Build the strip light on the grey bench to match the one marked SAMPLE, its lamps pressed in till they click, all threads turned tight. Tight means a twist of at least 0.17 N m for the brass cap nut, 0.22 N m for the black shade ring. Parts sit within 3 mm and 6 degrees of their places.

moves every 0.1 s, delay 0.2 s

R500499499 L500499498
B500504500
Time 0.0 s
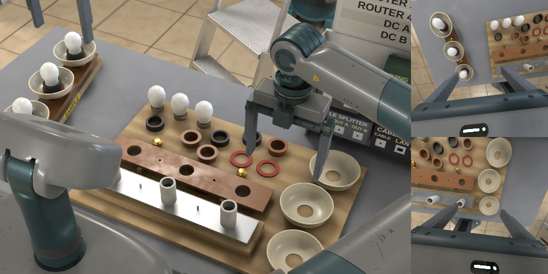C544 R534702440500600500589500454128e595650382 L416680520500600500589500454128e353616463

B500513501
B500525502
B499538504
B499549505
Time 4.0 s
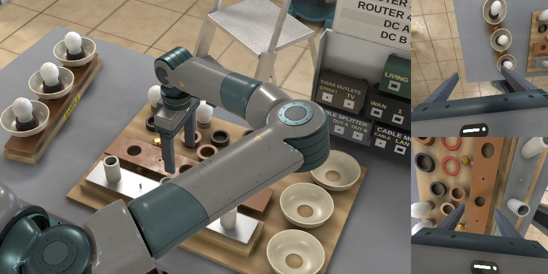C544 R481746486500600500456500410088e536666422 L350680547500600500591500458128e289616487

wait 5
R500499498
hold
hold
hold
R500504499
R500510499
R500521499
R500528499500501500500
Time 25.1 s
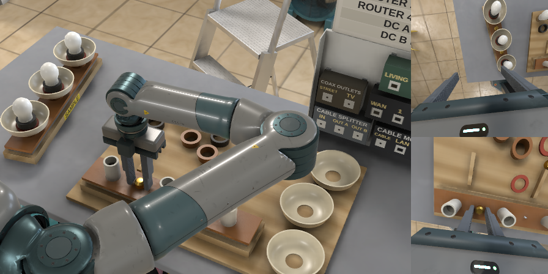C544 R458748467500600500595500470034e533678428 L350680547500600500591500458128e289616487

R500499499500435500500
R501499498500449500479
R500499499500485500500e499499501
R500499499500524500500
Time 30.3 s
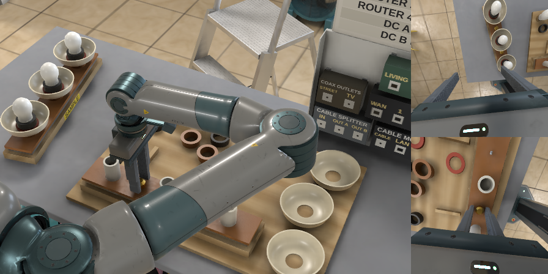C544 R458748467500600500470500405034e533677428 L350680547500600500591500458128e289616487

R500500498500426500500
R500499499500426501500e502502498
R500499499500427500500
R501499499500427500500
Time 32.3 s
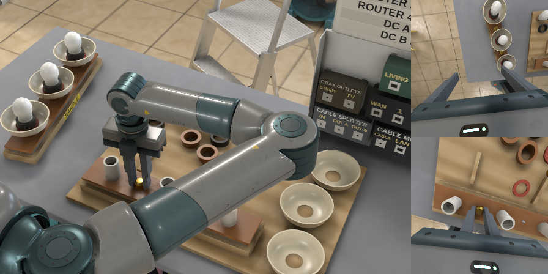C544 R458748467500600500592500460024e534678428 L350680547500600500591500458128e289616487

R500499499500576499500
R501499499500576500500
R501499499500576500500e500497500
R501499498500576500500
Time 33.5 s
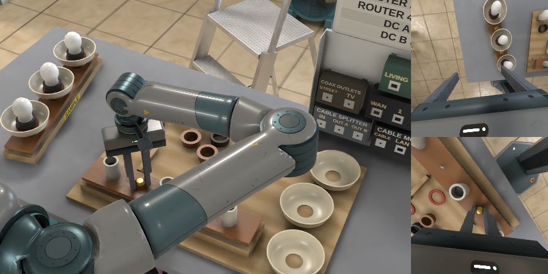C544 R458748467500600500401500483024e533676428 L350680548500600500591500458128e289616487

R500499498500576500500
R500499498500576500500
R500499498500576500500e500498500
R500499498500572500500
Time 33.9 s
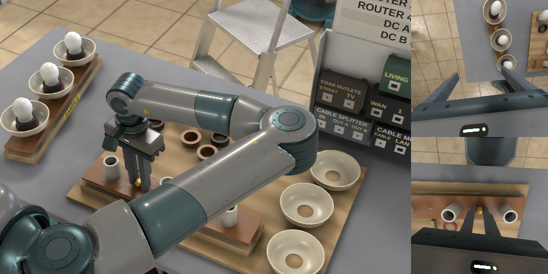C544 R458748467500600500416500555024e533674428 L350680548500600500591500458128e289616487

R500499498500552500500
R500499498500529500500
hold
hold
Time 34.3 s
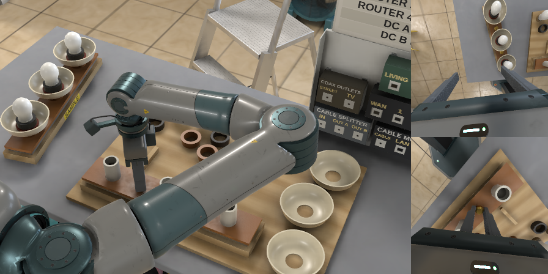C544 R458748467500600500490500600024e533674428 L350680547500600500591500458128e289616487

hold
hold
R500499498500476500510
R500499498500453500509e499501501
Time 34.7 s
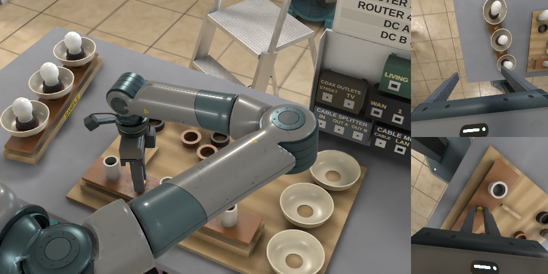C544 R458748467500600500501500600024e533674428 L350680547500600500591500458128e289616487

R500499499500434500500
R500500500500428500500
R500500500500425500500e501502500
R500499499500425500500
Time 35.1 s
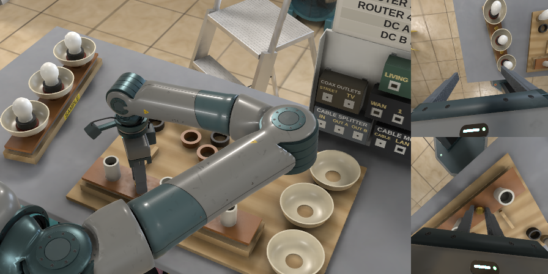C544 R458748467500600500462500592033e533674428 L349680547500600500591500458128e289616487

R501499499500425500500
R500499498500425500500
R500499499500425501500e501504499
R500499499500424501500
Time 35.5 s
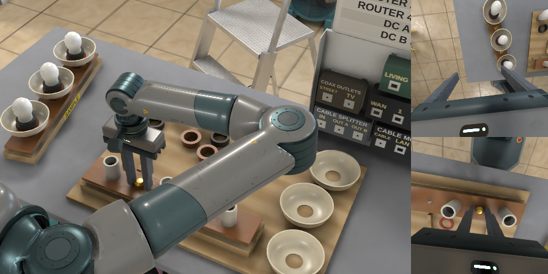C544 R458748467501600500406501533033e533675428 L350680547500600500591500458128e289616487

R500499499500424500500
R501500499500425500500e500502500
R500500499500425500500
R500499499500425500500
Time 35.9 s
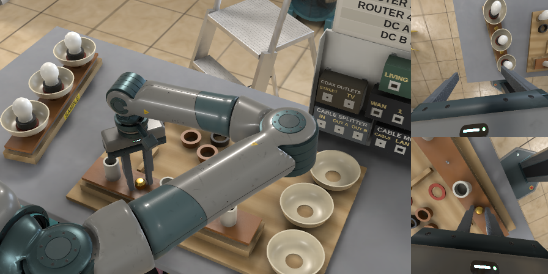C544 R458748467500600500413500451033e533676428 L350680547500600500591500458128e289616487

R500499499500425500500e500501500
R500499498500425500500
R500499499500425500500
R500499499500424500500
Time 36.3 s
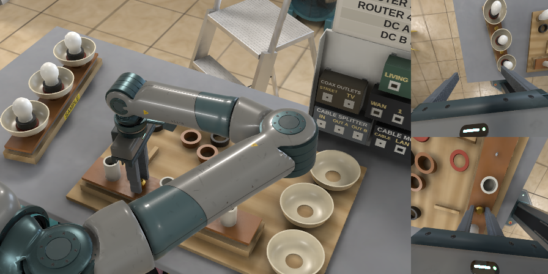C544 R458748467501600500479500402033e533677428 L350680547500600500591500458128e289616487

R500499499500424500500e500502500
R501500499500425500500
R501500498500425500500
R500500498500425500500e500503500
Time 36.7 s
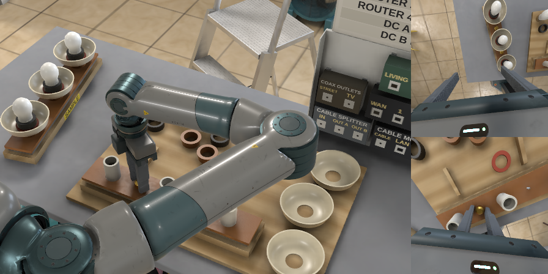C544 R458748467500600501560500420033e533677428 L350680547500600500591500458128e289616487

R500499499500425500500
R500499499500425500500
R500499499500425500500e499501501
R500499499500434500500
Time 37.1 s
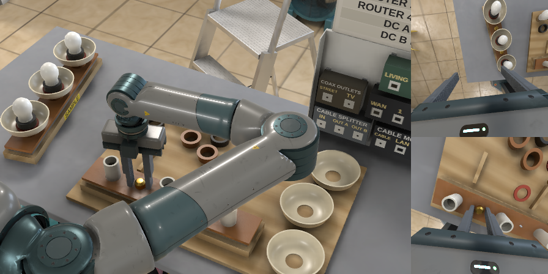C544 R458748467500600500600500491033e534678428 L350680547500600500591500458128e289616487

R500499499500449500479
R501499499500485500500
R500499498500524500500
R500499498500554500500e501498499
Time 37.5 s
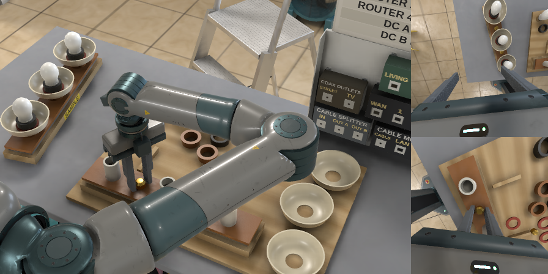C544 R458748467500600500579500562024e534678428 L350680547500600500591500458128e289616487

R500499498500569500500
R500499498500574500500
R500499498500575500500e500498500
R500499498500576500500
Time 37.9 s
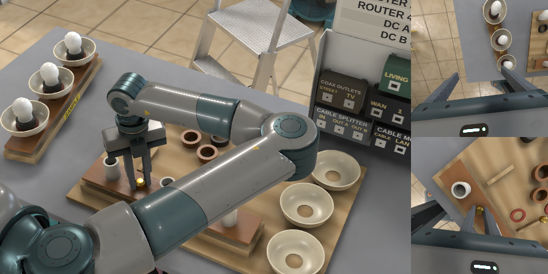C544 R458748467500600500597500526024e534678428 L350680548500600500591500458128e289616487

R500499498500576500500
R500499498500576500500e499498501
R500499499500576500500
R500499499500576500500
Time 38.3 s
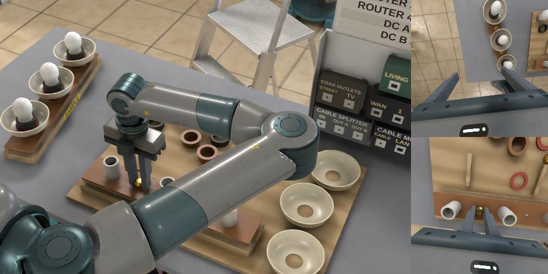C544 R458748467500600501583501444024e534678428 L350680547500600500591500458128e289616487

R500499499500576500500e498497502
R500499499500575500500
R500499499500575500500
R500499499500576500500e498498502
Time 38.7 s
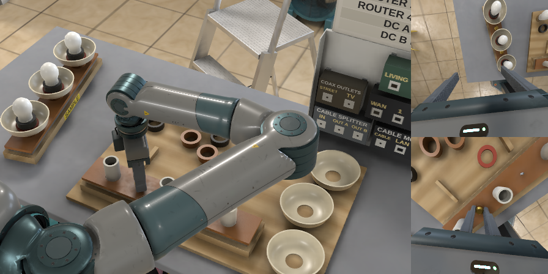C544 R458748467500600501513501401024e533677428 L350680547500600500591500458128e289616487

R500499499500576500500
R500499499500576500500
R500499499500576500500e499498501
R500499499500576500500
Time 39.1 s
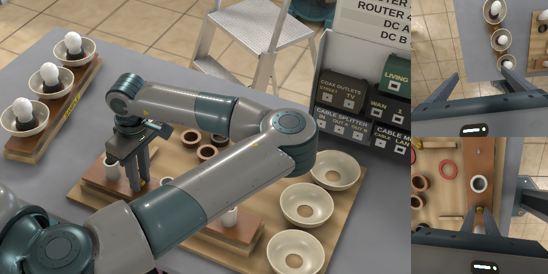C544 R458748467501600500434501425024e533676428 L350680547500600500591500458128e289616487

R500499499500576500500
R500499499500576500500e501496499
R500499499500576500500
R500499499500576500500
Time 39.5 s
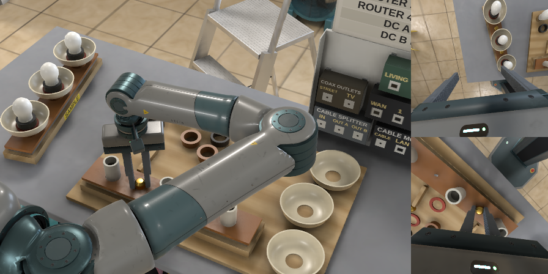C544 R458748467500600500400500501024e533676428 L350680547500600500591500458128e289616487

R500499499500576500500
R500499499500576500500e501499499
R500499499500574500500
R500499499500556500500
